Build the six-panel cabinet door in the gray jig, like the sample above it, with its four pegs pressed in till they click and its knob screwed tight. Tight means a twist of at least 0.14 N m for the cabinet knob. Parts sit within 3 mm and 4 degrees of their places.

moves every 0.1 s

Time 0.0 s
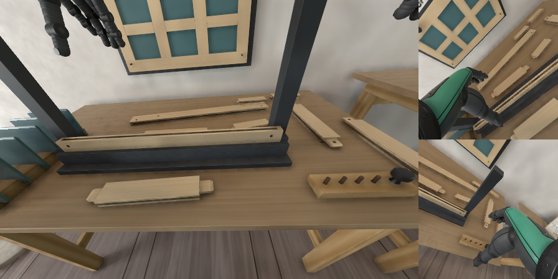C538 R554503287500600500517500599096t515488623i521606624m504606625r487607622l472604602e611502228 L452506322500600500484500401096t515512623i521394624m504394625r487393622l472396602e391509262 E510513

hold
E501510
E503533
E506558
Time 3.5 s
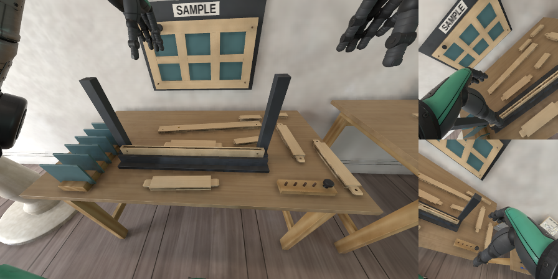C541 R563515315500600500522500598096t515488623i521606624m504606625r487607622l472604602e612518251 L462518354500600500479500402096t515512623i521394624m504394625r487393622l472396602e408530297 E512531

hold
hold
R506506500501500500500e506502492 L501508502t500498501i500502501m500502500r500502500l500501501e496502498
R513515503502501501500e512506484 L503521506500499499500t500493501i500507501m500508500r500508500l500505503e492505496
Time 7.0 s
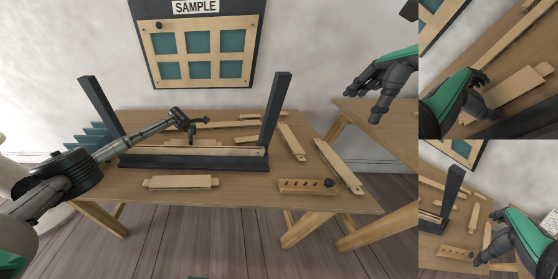C541 R588545324497600508527493596096t515488623i521606624m504606625r487607622l472604602e624534230 L476622389500600500493500400072t515497625i521410625m504410625r488409622l472408608e420568298 E512531

hold
L501507499
L502515499t500498500i500503500m500503500r500503500l500503501
L502519499t500496500i500505500m500505500r500505500l501505501
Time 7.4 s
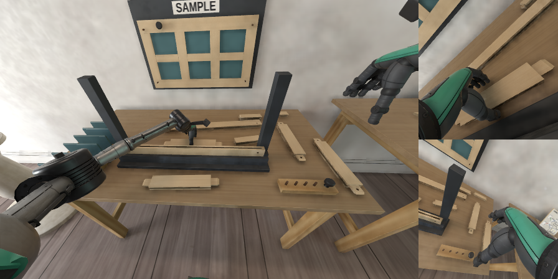C541 R588545324497600508527493596096t515488623i521606624m504606625r487607622l472604602e624534230 L476627389500600500493500400070t515496625i521411625m504411625r488411622l472410609e421569297 E512531

L501517500i500505500m500505500r500505500
L501510500500501500500t500496500i500505500m500505500r500505500l500505500
Lt500497500i500505500m500505500r500505500l500505500
Lt500496500i500505500m500505500r500505500l500505500
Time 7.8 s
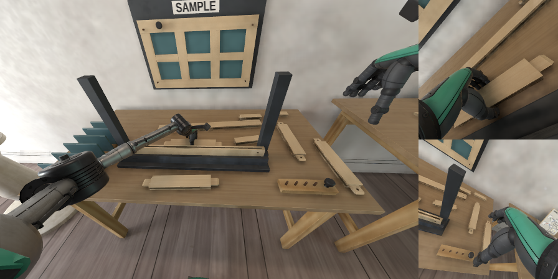C541 R588545324497600508527493596096t515488623i521606624m504606625r487607622l472604602e624534230 L476630389500600500492500400059t515492625i521418625m504418625r488417622l473417609e422571297 E512531

Lt500496500i500505500m500505500r500505500l500505500
Lt500496500i500501500m500505500r500505500l500504500
Lt500496500i500499500m500505500r500505500l500505500
Lt500500499i500501500m500501500r500505500
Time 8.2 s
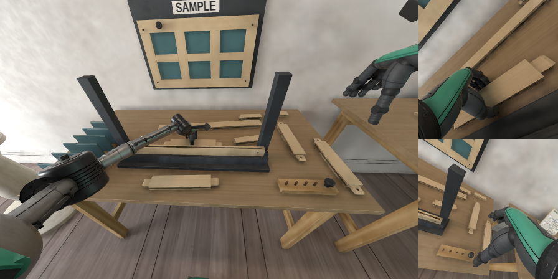C541 R588545324497600508527493596096t515488623i521606624m504606625r487607622l472604602e624534230 L477630389500600500492500400053t515489625i521420625m504422626r488422622l473423609e422571297 E512531

Lt501485498i500509499m500503499r500502500
Lt502469494i500517498m500507498r500503499
Lt503459489i499520496m500511497r500506499
L500498500t502462490
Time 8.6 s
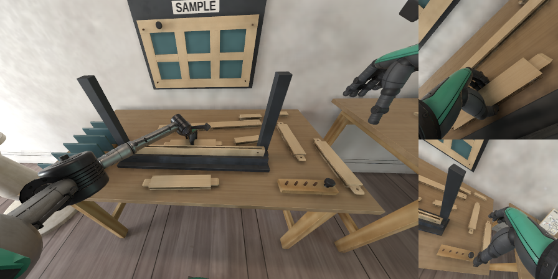C541 R588545324497600508527493596096t515488623i521606624m504606625r487607622l472604602e624534230 L476631388500600500492500400047t517484624i521422625m504423625r487422621l473424609e422571297 E512531

L500492500t502461489i499523495m500514497l500504500
L500484499i500524495r501507499e496491502
L499476499501501501500
L497469499502503503500t501461488i500523495r501507499
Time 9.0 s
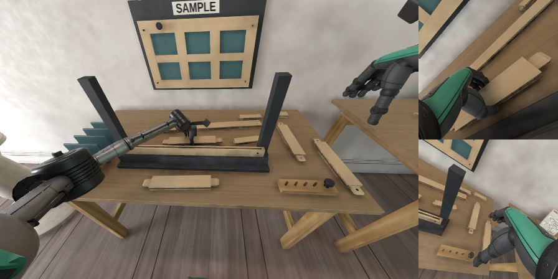C541 R588545324497600508527493596096t515488623i521606624m504606625r487607622l472604602e624534230 L476623389499600501491501400046t517485624i520423625m503424625r487423621l473428609e421568298 E512531

L495461497504507506500
L493453495507510508500
L492450494508512509500
L492448494508513510500
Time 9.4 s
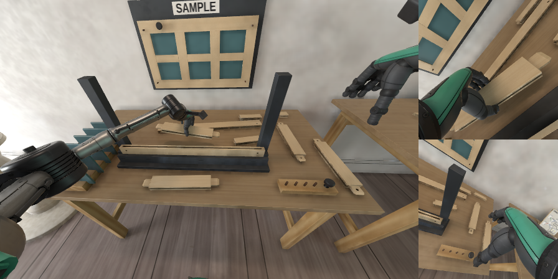C541 R588545324497600508527493596096t515488623i521606624m504606625r487607622l472604602e624534230 L473603387488598513475509404046t517485624i520423625m503424626r487424622l473428609e413562297 E512531

L492448494509513511500e482479497
L491448494509513511500t499461488e482479496
L491449493509514510500e483481494
L492449493510514510500e483483492
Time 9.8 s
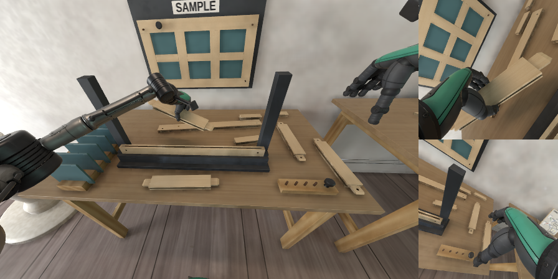C541 R588545324497600508527493596096t515488623i521606624m504606625r487607622l472604602e624534230 L468581385477592531454517413046t516485624i520423625m503424626r487423622l473428609e405554294 E512531

L493448492513515509500e481484489
L494450491515517509500
L496453491518519507500
L499461490520520504500
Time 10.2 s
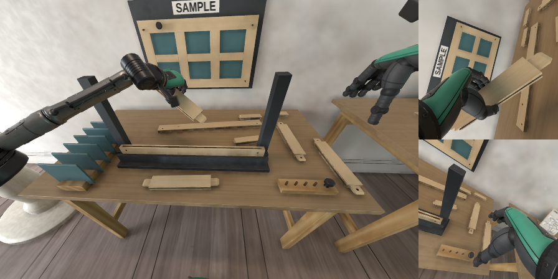C541 R588545324497600508527493596096t515488623i521606624m504606625r487607622l472604602e624534230 L466559382478578559431530434046t516485624i520424625m503424626r487423622l473428609e396548288 E512531

L502471490522520500500
L505481491522520498500
L505490491523519497500
L505496490523518497500
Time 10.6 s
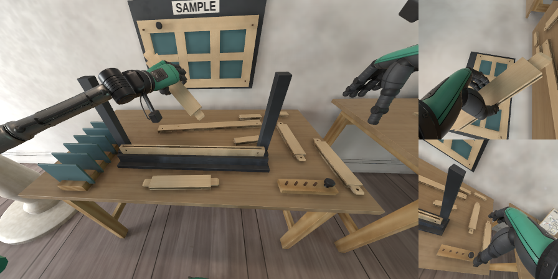C541 R588545324497600508527493596096t515488623i521606624m504606625r487607622l472604602e624534230 L469551379501553585418549471046t516485624i520424625m504424626r487423622l473428609e387548277 E512531

L501502487522517501500
L496505485521515505500
L493508484517511508500
L490509485514506510500
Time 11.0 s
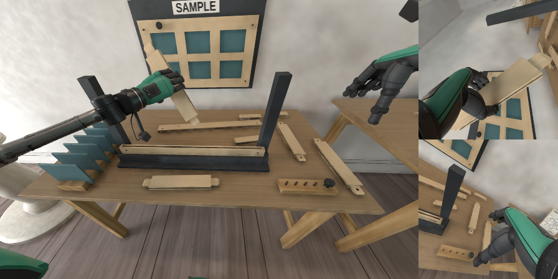C541 R588545324497600508527493596096t515488623i521606624m504606625r487607622l472604602e624534230 L468552373516528595411545502046t516485624i520424625m504424626r487423622l473428609e381551268 E512531

L487509487512502512500t498461488i500522495m501513496
L485510487510500513500
L485509486510499513500
L485509487509498512500
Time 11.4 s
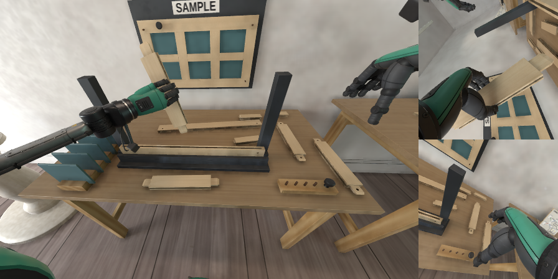C541 R588545324497600508527493596096t515488623i521606624m504606625r487607622l472604602e624534230 L462556367513515598404527508046t515485624i521424625m504424626r488423622l473428609e378554259 E512531

L485509488508498512500
L484509487508498512500
L483510487509497513500
L484514489508497512500
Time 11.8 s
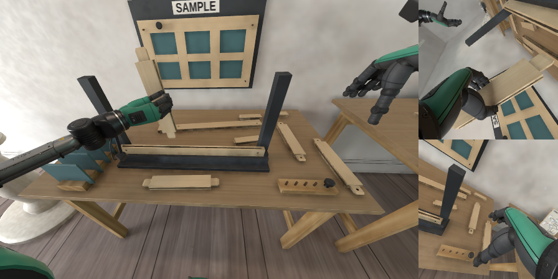C541 R588545324497600508527493596096t515488623i521606624m504606625r487607622l472604602e624534230 L455560362508504600401507508046t514485624i521424625m504424626r488423622l473428609e375555250 E512531

L487519492505497509500
L492518495503498505500
L496513498
L498507500
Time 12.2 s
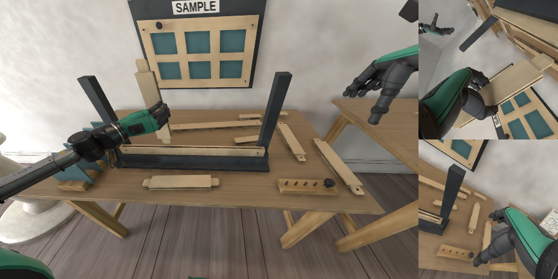C541 R588545324497600508527493596096t515488623i521606624m504606625r487607622l472604602e624534230 L452567360506500600400500506046t514485624i521424625m504424626r488423622l473428609e376560245 E512531

hold
L500501500
Lt501461488
hold
hold
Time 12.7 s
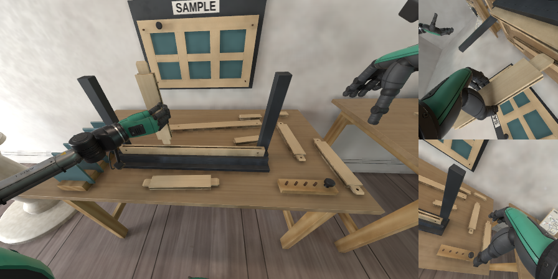C541 R588545324497600508527493596096t515488623i521606624m504606625r487607622l472604602e624534230 L452567360506500600400500506046t515485624i521424625m504424626r488423622l473428609e376561245 E512531

L500503500501500500500
L499507500501501501500
L499509500501501501500
L500508499502501501500
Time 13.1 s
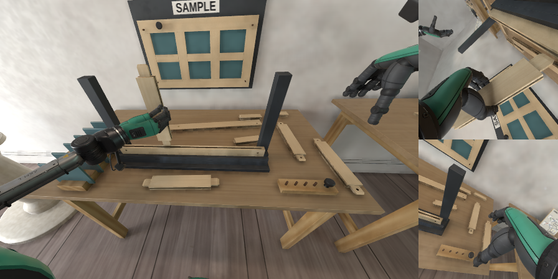C541 R588545324497600508527493596096t515488623i521606624m504606625r487607622l472604602e624534230 L451570360507499600400499507046t515485624i521424625m504424626r488423622l473428609e377564244 E512531

hold
L500501500
hold
hold
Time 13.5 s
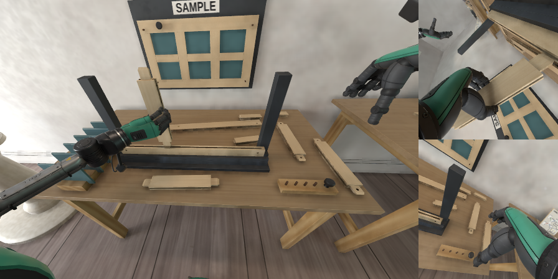C541 R588545324497600508527493596096t515488623i521606624m504606625r487607622l472604602e624534230 L451571360507498600400499507046t515485624i521424625m504424626r488423622l473428609e378566244 E512531

hold
L500500499
L500501499500501501500
L500503499
L500504500
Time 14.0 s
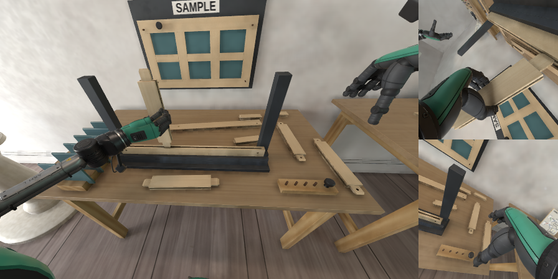C541 R588545324497600508527493596096t515488623i521606624m504606625r487607622l472604602e624534230 L451573360508498600400498508046t515485624i521424625m504424626r488423622l473428609e377566244 E512531

L500505500t502461488r500507499
L500505499
L500505499
L500505500
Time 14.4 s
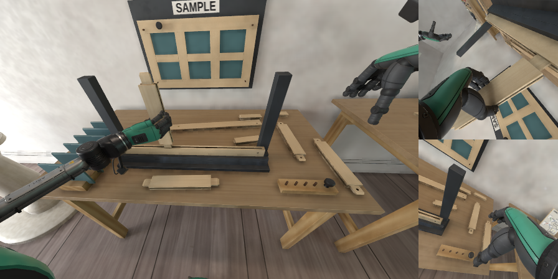C541 R588545324497600508527493596096t515488623i521606624m504606625r487607622l472604602e624534230 L451575360508498600400498508046t516485624i521424625m504424626r487423622l473428609e378568243 E512531

L500505500
L500505499
L500505499
L500505500
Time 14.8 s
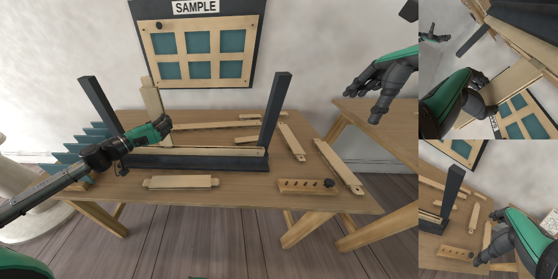C541 R588545324497600508527493596096t515488623i521606624m504606625r487607622l472604602e624534230 L452578360508498600400498508046t516485624i521424625m504424626r487423622l473428609e379570243 E512531

L500504500
L500505500
L500505499
L500505499
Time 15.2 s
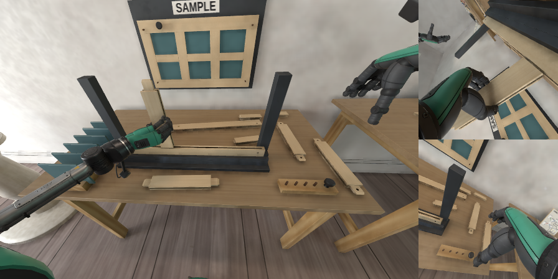C541 R588545324497600508527493596096t515488623i521606624m504606625r487607622l472604602e624534230 L452580359508498600400498508046t516485624i521424625m504424626r487423622l473428609e380572242 E512531

L500504500
L500503500
hold
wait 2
Lt500477496i500512498m500507498r500504499
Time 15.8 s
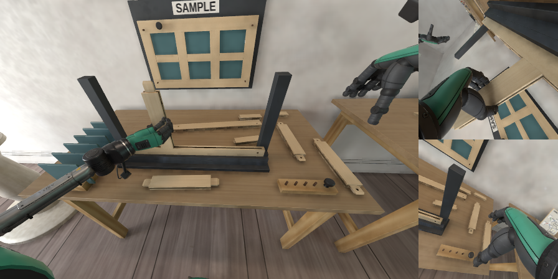C541 R588545324497600508527493596096t515488623i521606624m504606625r487607622l472604602e624534230 L452581360508498600400498508047t515485624i521424625m504424626r487423622l473428609e381573242 E512531

Lt500498500i500501500m500501500r500501500
Lt500501500i500499500m500499500r500499500l500499500
Lt500501500i500499500m500499500r500498500l500498500
Lt500501500i500498500m500498500r500498500l500497500
Lt501502500i500498500m500498500r500497500l500496500
Lt501506500i500493500m500492500r500493500l500488500
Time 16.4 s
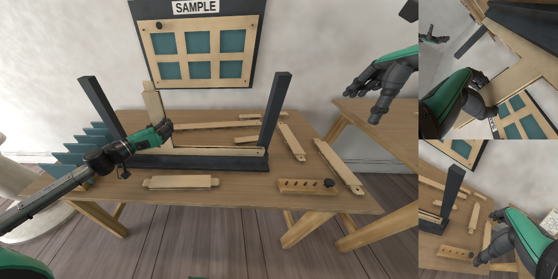C541 R588545324497600508527493596096t515488623i521606624m504606625r487607622l472604602e624534230 L452581360508498600400498508053t515489624i521420625m504421626r487420622l473425609e381573242 E512531

L500500500t500507500i500490500m500491500r500491500l501488500
Lt500505500i500493500m500494500r501494500
Lt500501500i500498500
R503495498500501500500t500505501i500495501m500495500r500495500l500497502 L500499496l500498500
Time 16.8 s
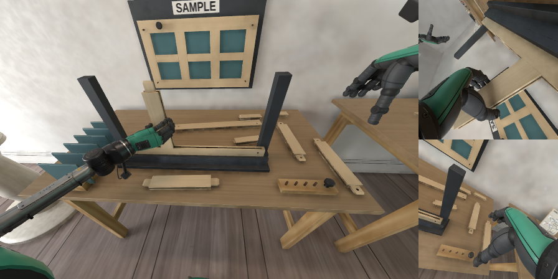C541 R588545324497600508527493596096t515488623i521606624m504606625r487607622l472604602e624534230 L452582360508498600400498508067t515495624i521412626m504413626r488412622l473413609e381574242 E512531

R509487494501503501500t500510501i500490501m500489500r500489500l500492504 L499499488l499498500
R517477489501505502500t500511501i500488501m500488500r500488500l500491504 L500500482499498499500
R525468484501507503500t500504500i500495500m500501500r500494500l500495502 L503503478497496496500
R529463482501508503500t500511501i500496501m500498500r500495500l500496502 L506505482495493493500
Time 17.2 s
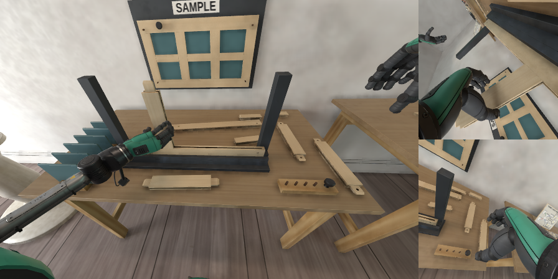C541 R595536319495599510534492594081t515499624i521594626m504596625r488595622l472595606e625532227 L452582353505500600400501505066t515494624i521412626m504413626r488412622l472411609e380574235 E512531

R530462482500508503500t500502500i500499500m500498500r500499500 L509508491492490492500
R527467485500508502500t500503500i500497500r500497500 L510509498491488491500
R518477490500506501500m500495500 L510510501491488490500e504507509
R510487494500503501500t500511500i500497500m500497500 L510509500491489490500e505507512
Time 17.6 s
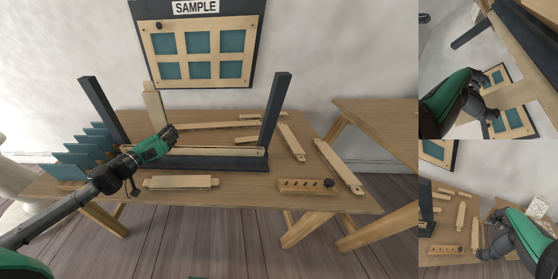C541 R606522313493599511545493589074t515503625i521591626m504594625r488592622l472593608e625529225 L455587351489513599402514488066t515494624i521412626m504413626r488412622l472411609e382577236 E512531

Rt500501500i500500499m500499500 L510506500491489491500e506509512
Rt500504500i500498500m500498500 L511501500490489490500e506508515
Rt500495500i500501500m500499500 L512493499490490489500
L514481498490493489500
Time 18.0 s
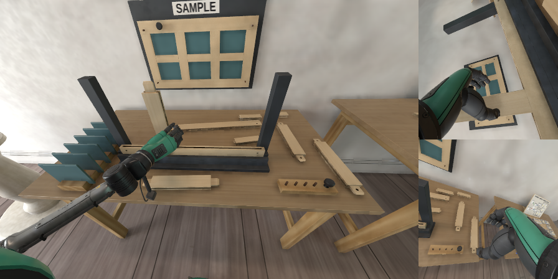C541 R607521312492599511545493589068t515507625i521590626m504591625r488591622l472593608e625529225 L459588350477530593408525469066t515494624i521412626m504413626r488412622l472411609e385581243 E512531

L515465498490496489500
R500499500 L514454497491498491500
L512450496493501493500
L511449496495504494500
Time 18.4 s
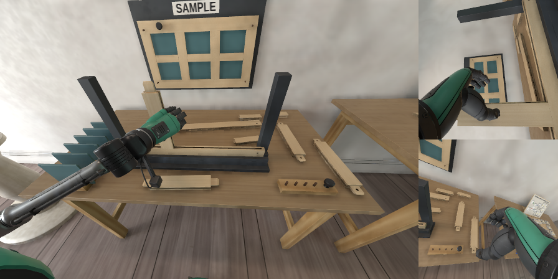C541 R607521312492599511545493589072t515504625i521590626m504591625r488591622l472593608e625529225 L466570349479545587414533462066t515494624i521412626m504413626r488412622l472411609e384574256 E512531

L509448496496505495500
L508448497497505495500
L508448498497506496500
L507448500497506496500
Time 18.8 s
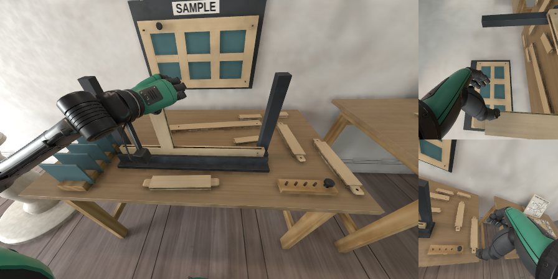C541 R607521312492599511545493589072t515504625i521590626m504591625r488591622l472593608e625529225 L470548348489550586413537467066t515494624i521412626m504413626r488412622l472411609e383564266 E512531

L505448504497504495500
L503449510497503494500
L501451517496501494500
L497457525495498494500
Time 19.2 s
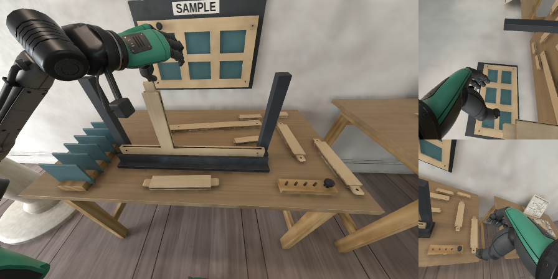C541 R607521312492599511545493589072t515504625i521590626m504591625r488591622l472593608e625529225 L472529351496555583414541469066t515494624i521412626m504413626r488412622l472411609e391559279 E512531

L492467536494495494500
L488479544493492494500
L485492547493489494500
L484502548494487495500
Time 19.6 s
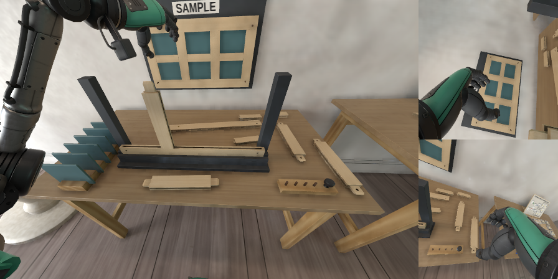C541 R607521312492599511545493589072t515504625i521590626m504591625r488591622l472593608e625529225 L467517370493565575423544454066t515494624i521412626m504413626r488412622l472411609e401555291 E512531

L482509548494486496500
L484511542495488497500
L488509529497492498500
L493505516499495499500
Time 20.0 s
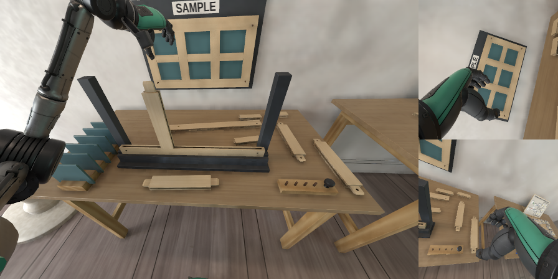C541 R607521312492599511545493589072t515504625i521590626m504591625r488591622l472593608e625529225 L461521386485572568433542439066t515494624i521412626m504413626r488412622l472411609e408553296 E512531

L497502506
hold
L499500500
hold
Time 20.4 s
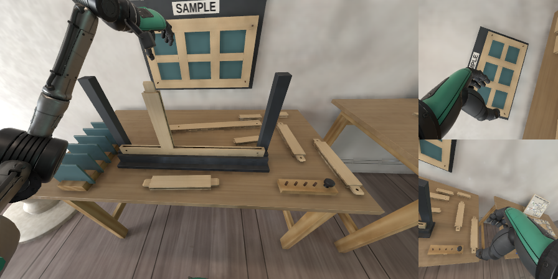C541 R607521312492599511545493589072t515504625i521590626m504591625r488591622l472593608e625529225 L460522388483572567435543437066t515494624i521412626m504413626r488412622l472411609e409553297 E512531

B501502501
B505509503
B511520507
B517530511
